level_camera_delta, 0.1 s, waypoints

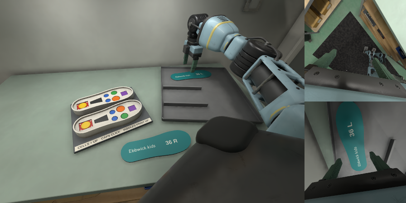R 203 355 657, -1 100 0, 23 0 -97, 85. L -514 103 -225, 0 100 0, 75 0 66, 110. Base. Head -41 44. Camera 424, 0 69 72, 100 0 0

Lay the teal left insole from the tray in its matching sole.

R502525501 B500500500 E503500
